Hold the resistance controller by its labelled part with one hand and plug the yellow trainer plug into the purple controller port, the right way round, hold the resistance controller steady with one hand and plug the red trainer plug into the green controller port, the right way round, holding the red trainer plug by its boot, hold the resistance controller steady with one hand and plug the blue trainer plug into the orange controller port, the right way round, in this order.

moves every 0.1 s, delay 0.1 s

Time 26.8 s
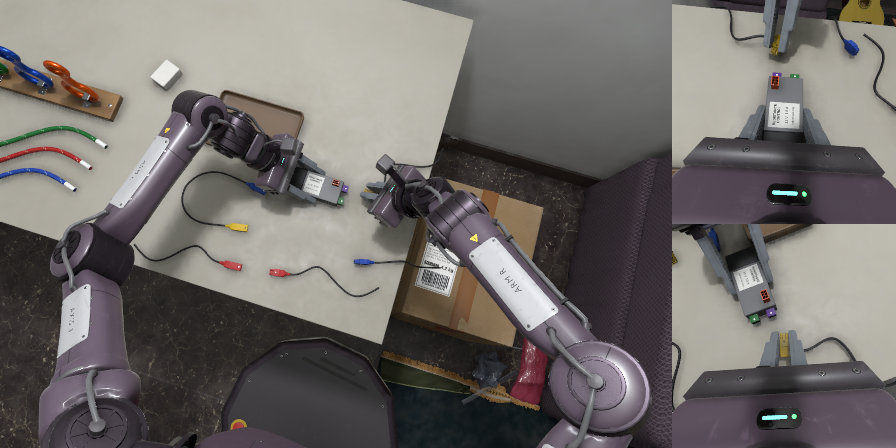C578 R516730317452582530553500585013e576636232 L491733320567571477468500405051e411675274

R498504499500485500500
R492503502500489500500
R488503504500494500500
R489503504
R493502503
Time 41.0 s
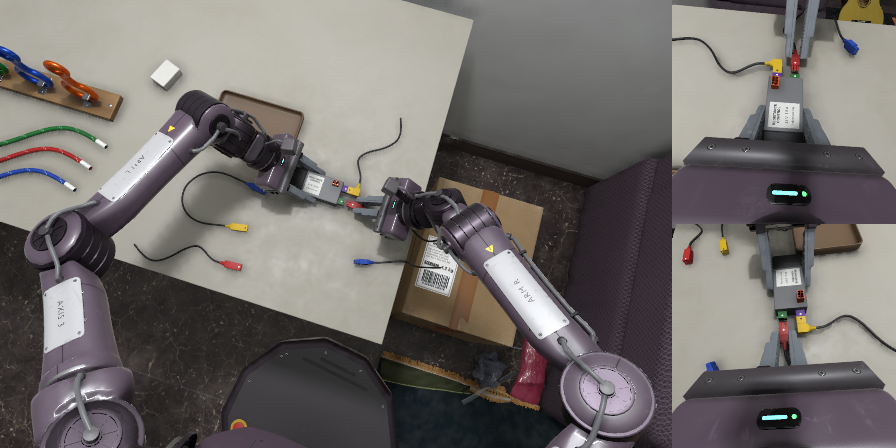C578 R511731309433571523532499595013e582645228 L491733320566571477467500406051e407666277

hold
R502501501
hold
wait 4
R500502500
hold
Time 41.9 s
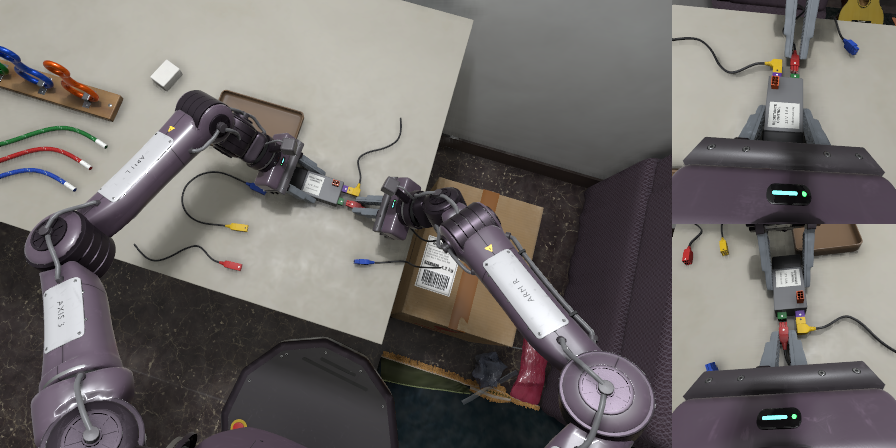C578 R511731309433571523532499595013e582645228 L491733320566571477467500406051e407666277

hold
hold
R499502501
R497503502500499500500
R496502502 L502503500
R495501502 L504503499
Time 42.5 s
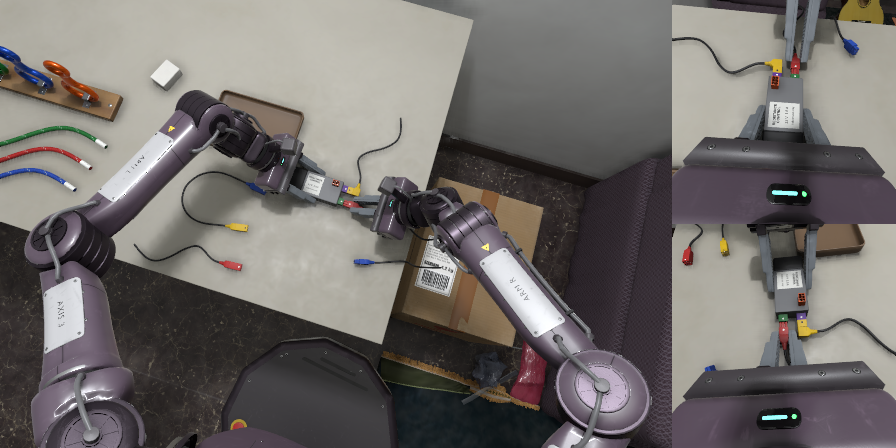C578 R510731310433571522531499595013e581645229 L491733320566571477467500406051e407666277

R494501502500500501500 L505503499
R493501502500499502500 L506503499500500499500
hold
L507503498
hold
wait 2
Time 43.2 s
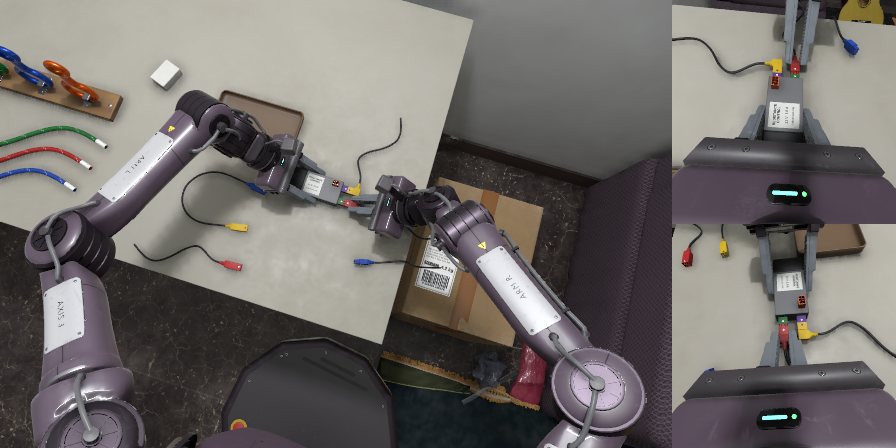C578 R509731310433571522531500595013e580645230 L491733320566571477467500406051e407666277

R492500501501500502500 L508503498
R490500501 L509503497
R487499501501499503500 L511503497500500498500
R485499502502498504500 L512502496
R483499502 L514502496
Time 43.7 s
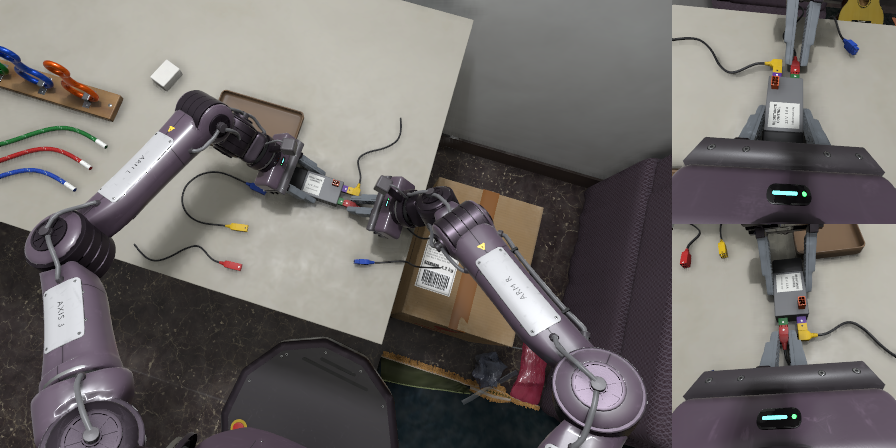C578 R508731310434571523532499595013e580645230 L491733320566571477467500406051e407666277

R483499502501498504500 L515502496
hold
hold
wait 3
R489500501501498503500 L510502497
R493500500501499502500 L507503498500500499500
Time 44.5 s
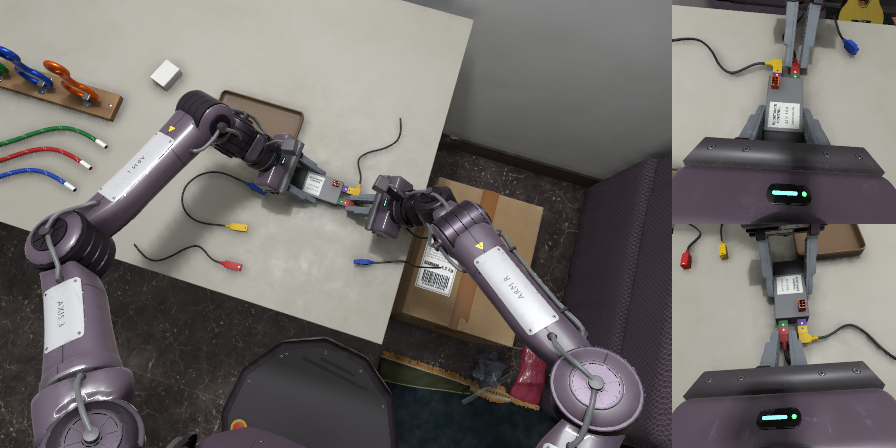C578 R508731310434571523532499595013e580645230 L491733320566571477467500406051e407666277

R497501500 L504503500
R500502500500499501510 L502503501500499500500
R500502500500499501508 L501503501e493496498
R500502500500500501500
hold
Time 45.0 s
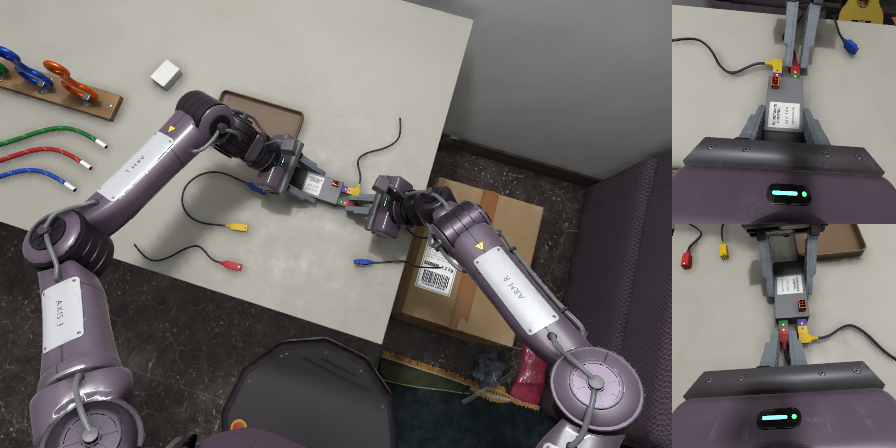C578 R507731310433571523532499595013e580645230 L491733320566571477467500406051e407665277

hold
hold
R502501501
R504496500
R506489498
R509483494500499499500
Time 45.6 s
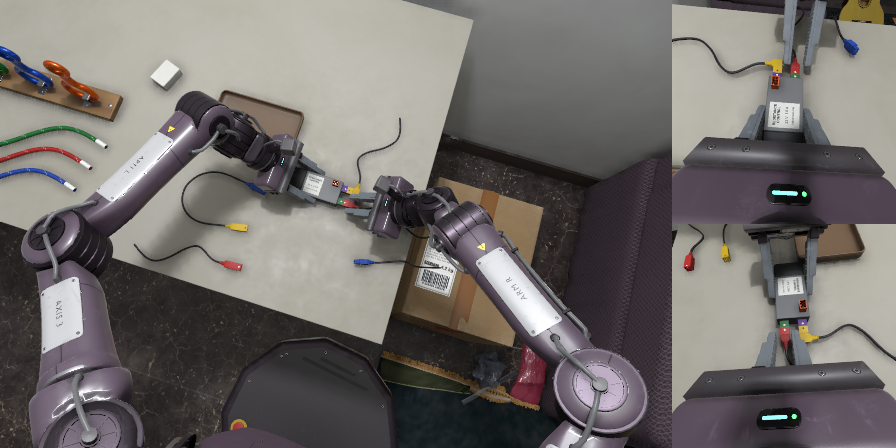C578 R508729310433570523532499595021e582644229 L491733320567571477467500406051e407665277

R512480489499497497512
R512486479498493495500
R510495468498490493500
R509500463498488491500
R510502461498487490500
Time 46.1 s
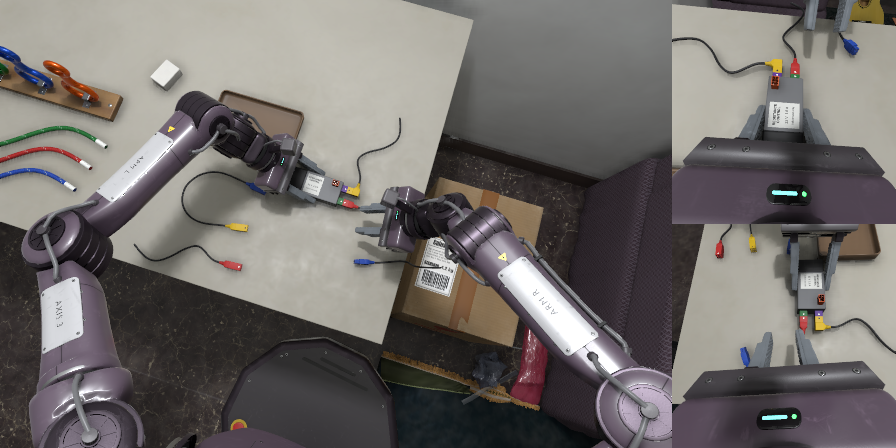C578 R513722298438577514520498598033e587634225 L491733320567571477467500406051e407665277

R510504463497488491500
R509505467497489492500
R506507478498492495500
R503508490499496497500
R502506497
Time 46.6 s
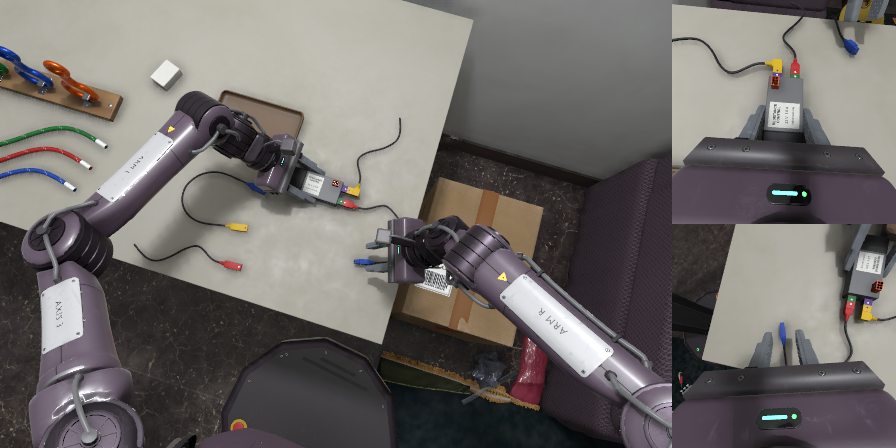C578 R517724281448585501502500600033e588625223 L491733320567571477467500405051e407665277

hold
hold
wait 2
R500510500500500501500
R498517501e492506508
R497519501e491507509
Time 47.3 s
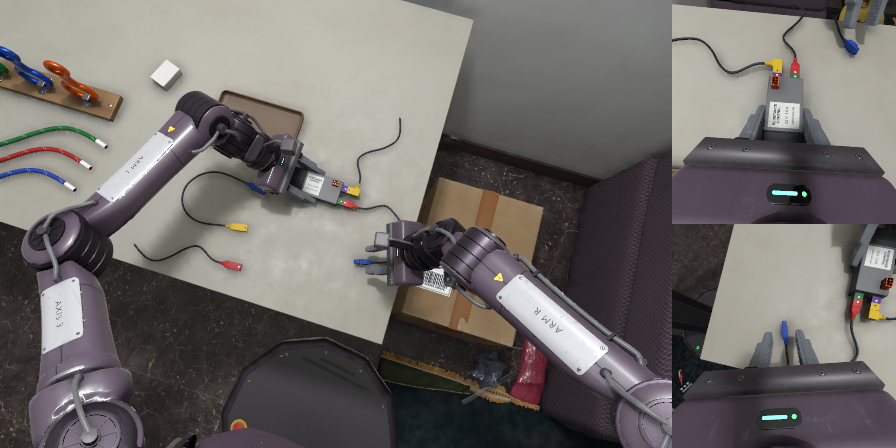C578 R516728281448585500501500600033e587626224 L491733320567571477467500405051e407665277

R497517501e492507508
R498513501e492505507
R499508501
R500504501
hold
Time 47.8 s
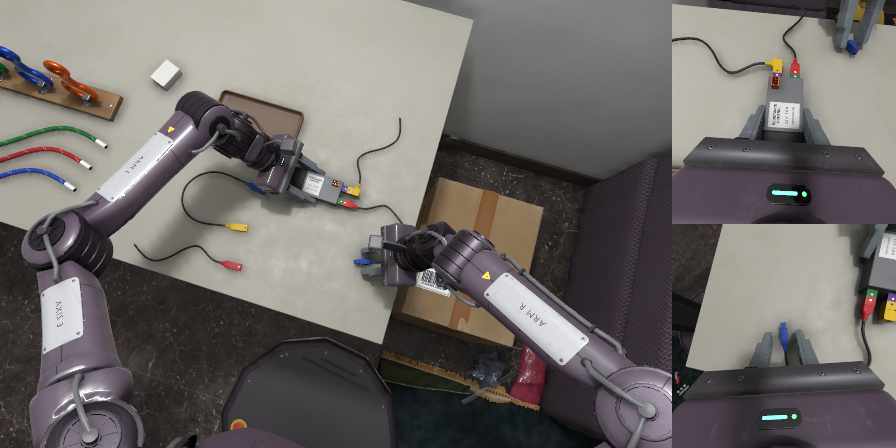C578 R515733281448585500501500600033e586629226 L491733320567571477467500405051e407665277

hold
R502502500500501501467
hold
R501502501500500500500
hold
R501501501
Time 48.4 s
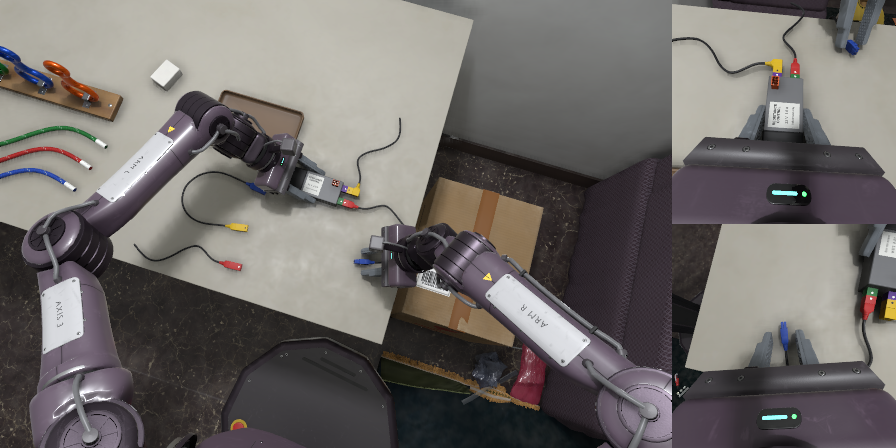C578 R515733281448585501502500600032e586630226 L491733320567571477467500405051e407665277

hold
hold
hold
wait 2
R498496501
R494488501
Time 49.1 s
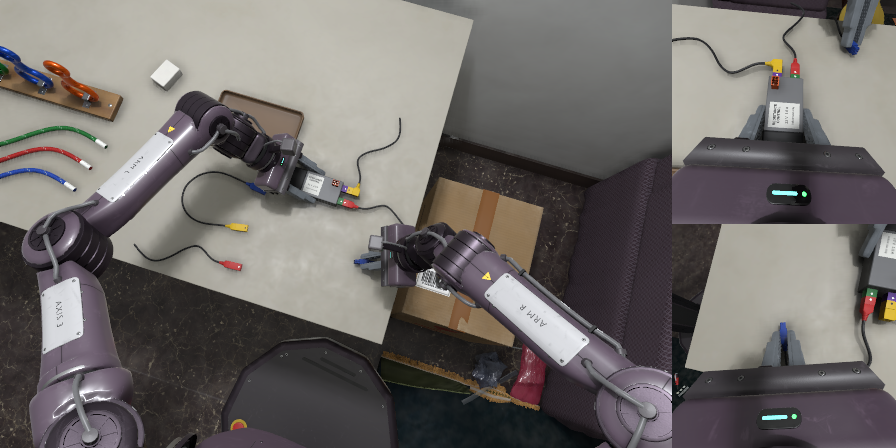C578 R515733281448585501502500600009e586630226 L491733320567571477467500405051e407665277

R489480502
R485475503498502501500
R486477503494506502500
R490483503490509502500
R491488504488511503500 L502503500500499500500
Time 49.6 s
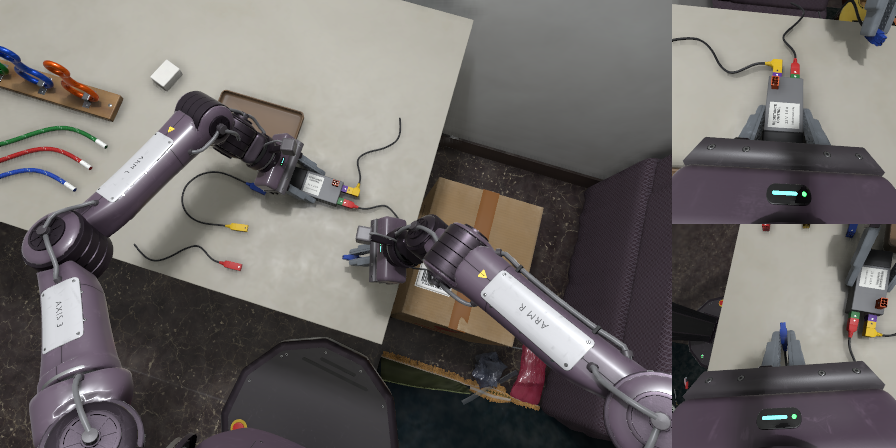C578 R507721282446584499508506599009e584625226 L491733320567571477467500405051e407665277

R491491504487512503500 L503503500500498500500
R491493504487513503500 L504503500500496500500
R490494504487513503500 L504503500500494500500
R489496505487513503500 L504503500500494500500
R488499506487513503500 L504503500500494500500
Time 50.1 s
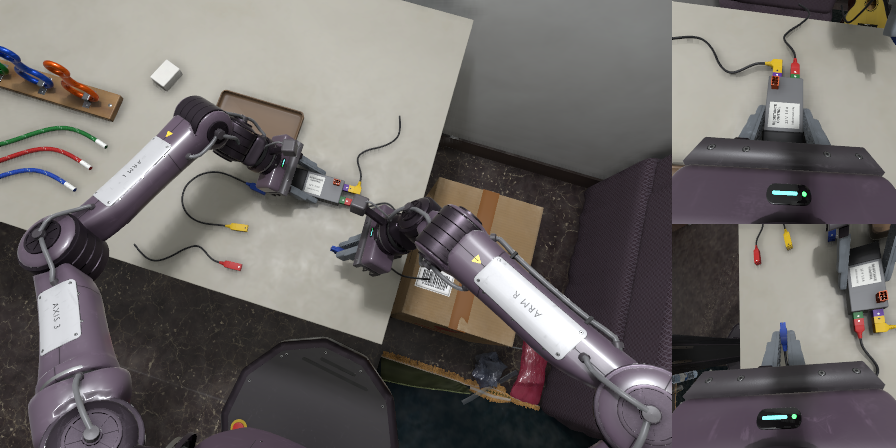C578 R502716283442581493528529592009e583628228 L491733320568571481473500404051e405666275

R488503505487513503500 L505503501500494500500
R489506505487513503500 L505503501500494500500
R490508505487513504500 L504503500500495500500
R491510505487513503500 L503503500500497500500
R492510505487513503500
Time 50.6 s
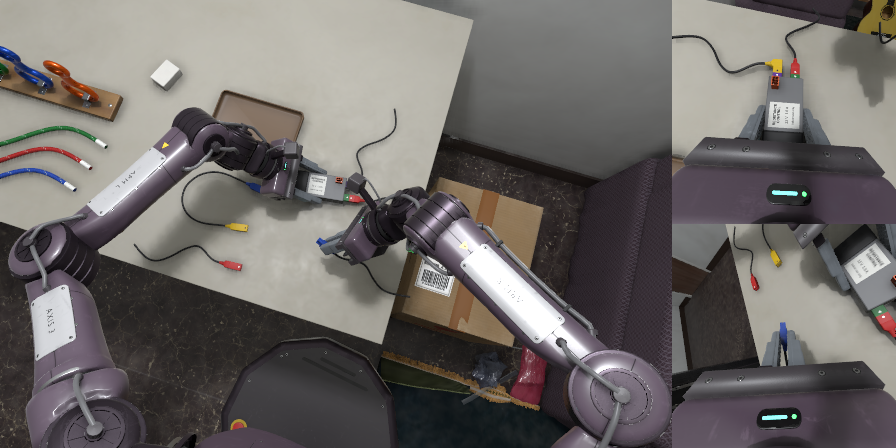C578 R495718286434574488548554569009e579638231 L493733320570571488483500401051e401667272

R492511504487513503500
R494513503488512503500
R495515503489510503500
R497518502493507502500
R499521501497504501500
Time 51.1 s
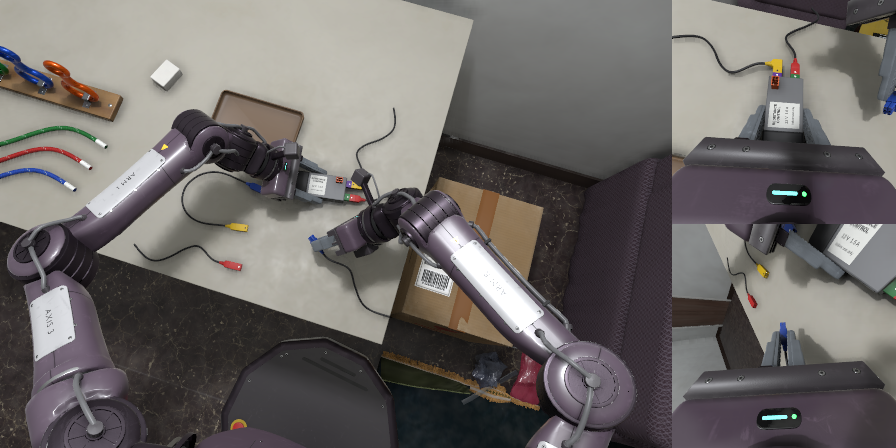C578 R491723288428568487557569544009e576646232 L493733320570571489484500401051e401667272

R501518501
R501513501500500500515
hold
R501503500
hold
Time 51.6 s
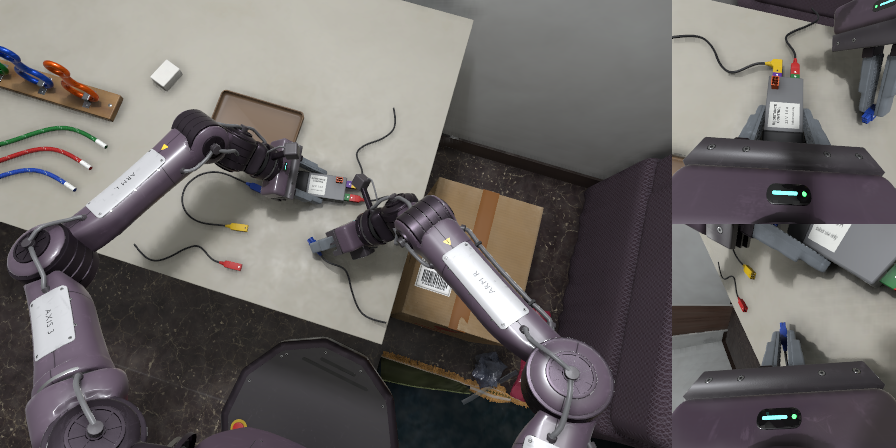C578 R490730288427567487558571541019e574650232 L493733320570571489484500401051e401667272

R502501501
R505498501
R508495502
R509492502502501498500
R509490501505501496509
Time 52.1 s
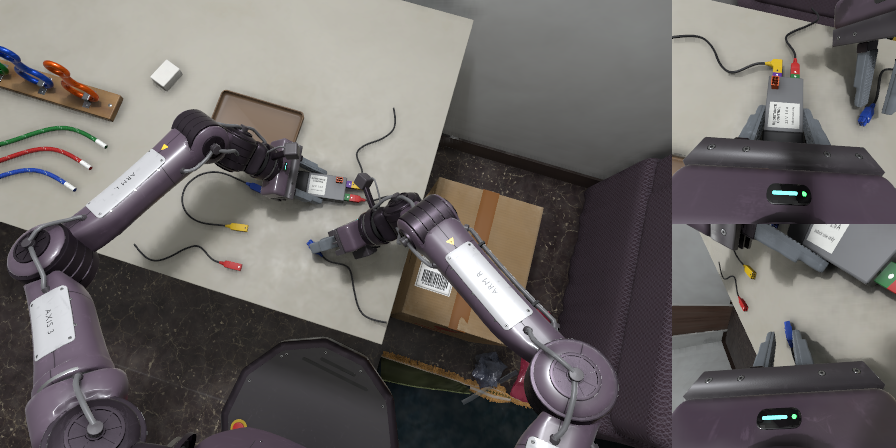C578 R492728288427568488558570541024e576648232 L493733320570571489484500401051e401667272

R506493501510502494500
R502498500514503492500
R500499499515503490500
R499499499515503490500
R498500500516503490500
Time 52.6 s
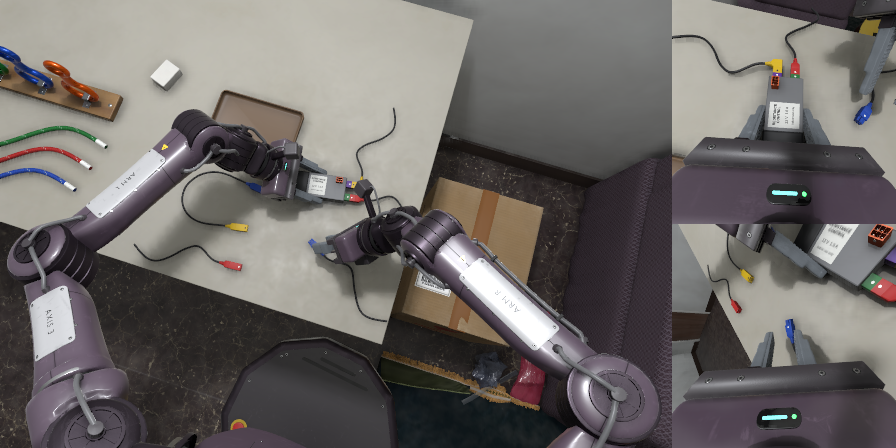C578 R493725288437577505568552551033e583644228 L493733320570571489484500401051e401667272

R499501499516503490500
R499501498515503490500
R499501499516503491500
R499502499516503491500e489492508
R500502499515503490500
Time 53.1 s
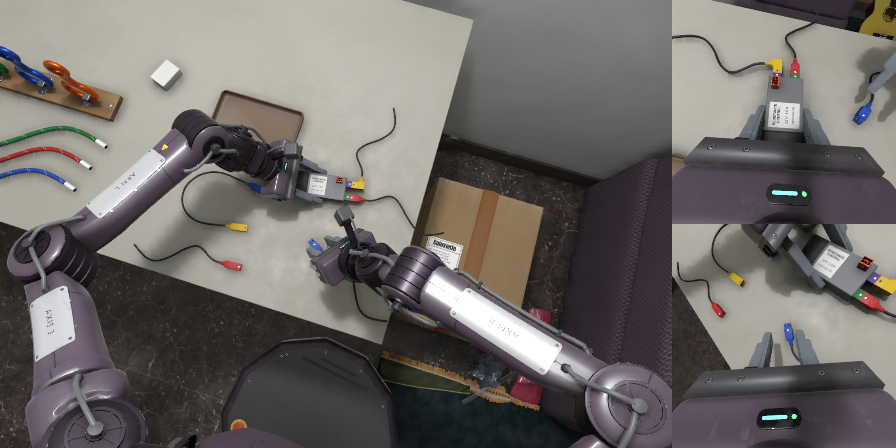C578 R492725287453582533579521558033e586641226 L493733320570571489484500401051e401667272

R499502500512502492500
R500503500508502495500
R501503500504501498500
hold
R502501500500500500500
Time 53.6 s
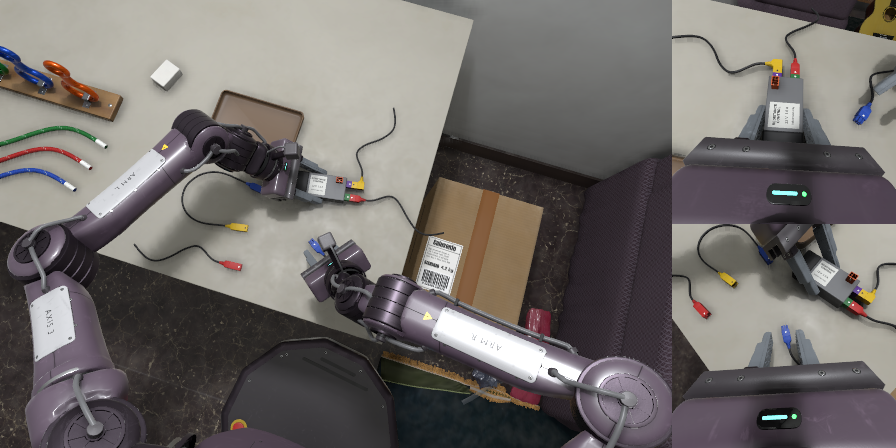C578 R491725287465579551582500557033e583639228 L493733320570571489484500401051e401668272

hold
hold
R501502501
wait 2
R502504501500497500500
R502506502500493500500
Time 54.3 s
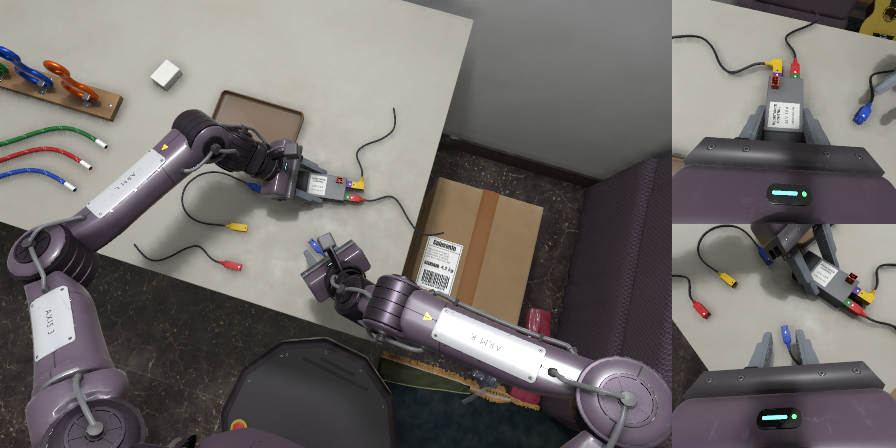C578 R491725287465578551582500557033e583639228 L493733320570571489484500401051e401668272

R503507503499492500500
R502508503499493500500
R500511503500495500500
R499514504500496500500
R498514505
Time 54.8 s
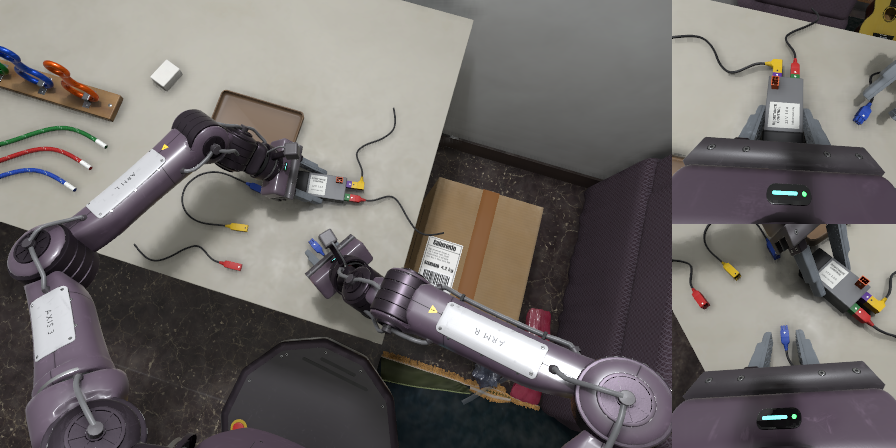C578 R491729288459579546574500567033e583640228 L493733320570571489484500401051e401668272

R499512504
R499508502
R500505502
R501503501
hold
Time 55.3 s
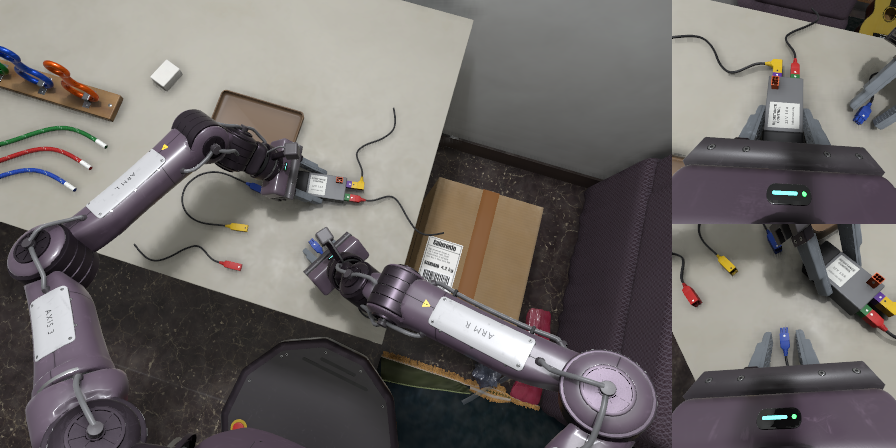C578 R489733290458579545573500568033e581643229 L493733320570571489484500401051e401668272

R502502501500500500467
hold
hold
hold
hold
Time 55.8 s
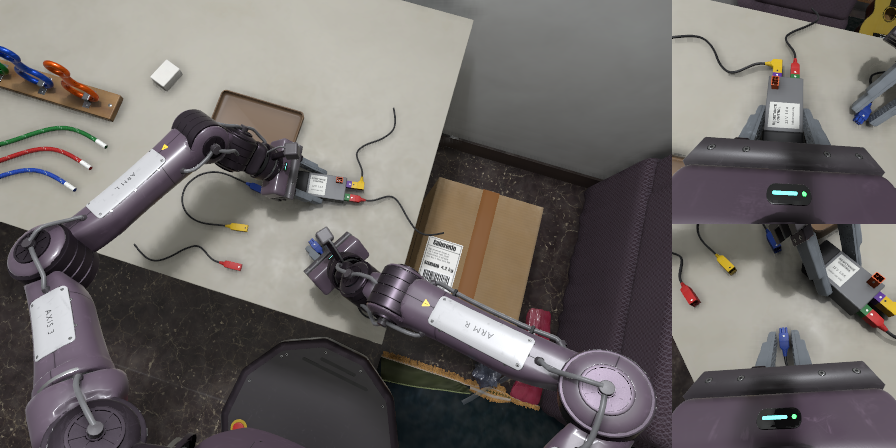C578 R489734290459579545573500568014e581643229 L493733320570571489484500401051e401668272

hold
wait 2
R501495500
R502488500
R504479503502502498500
R507473506505506495500
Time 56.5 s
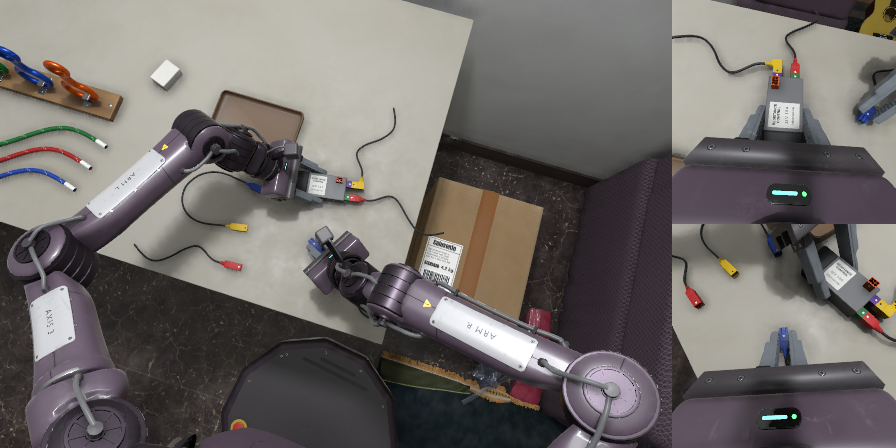C578 R490729290459579546574499568013e582639229 L493733320570571489484500401051e401668272

R511472510507509492500
R515474515509510490500
R520478519510511489500
R523483521511512489500
R524488522511512489500
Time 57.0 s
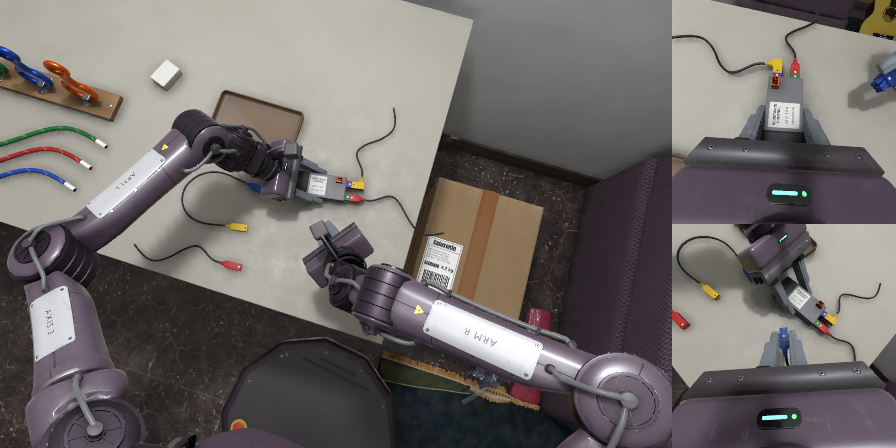C578 R496715296479576562582479554013e579631231 L493733320570571489484500401051e401668272

R524491522510512489500e471493513
R522494520510512490500
R519496517510512491500
R514498512507512500500
R508501507504513511500
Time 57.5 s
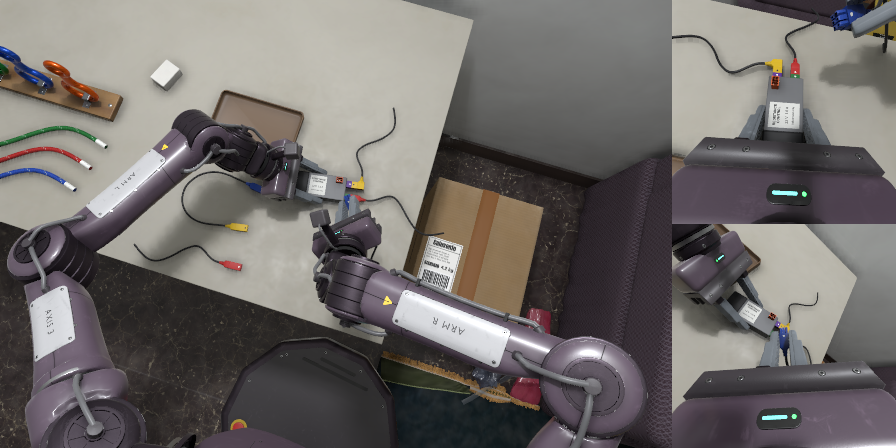C578 R507710307509563577584454528013e569629235 L493733320570571489484500401051e401667272

R506502504503517521500
R503502502504522529500
R502503501506527535500
R501503500506530539500
R502502501506532541500
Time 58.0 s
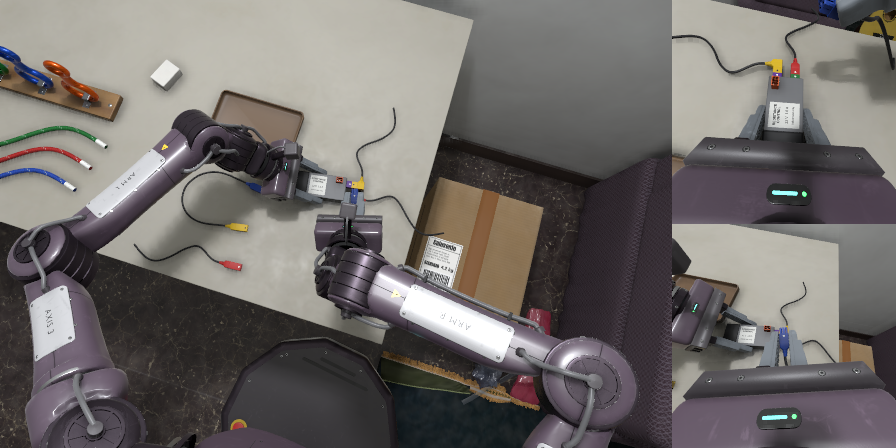C578 R509709309512561578599495489013e574641233 L493733320570571489484500401051e401667272

R502502501507532541500
R502502501507532541500
R502502501507532542500
R502503501506533542500
R502502501506532541500
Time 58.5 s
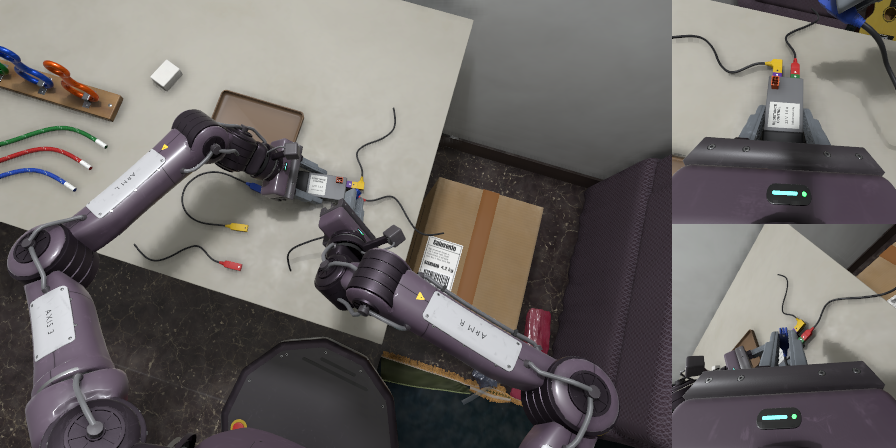C578 R509709309511561578550565442013e579662226 L493733320570571489484500401051e401667272

R502502501507532541500
R501502500507532541500
R501502500507532541500
R501502501507532541500
R501501501507532541500
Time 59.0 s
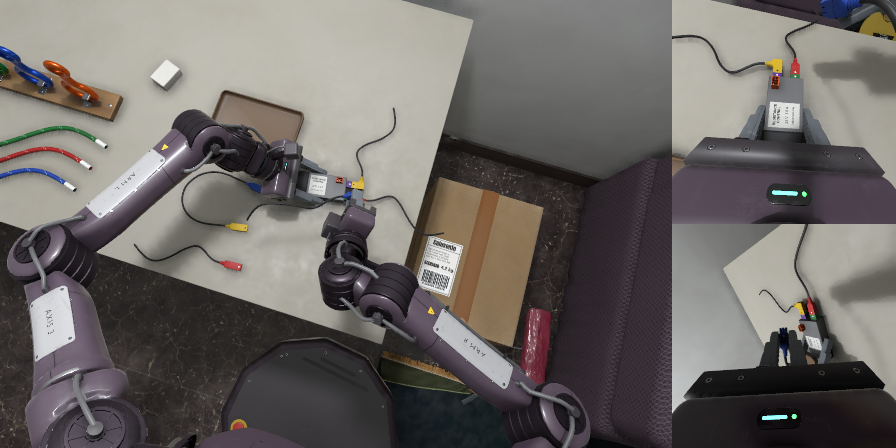C578 R509709309512561578443569455013e578682214 L493733320570571489484500401051e401667272

R501501500506531541500
R501501500506529538500
R501502502506526534500
R502505509504520525500e489501507
R502509516503513517500
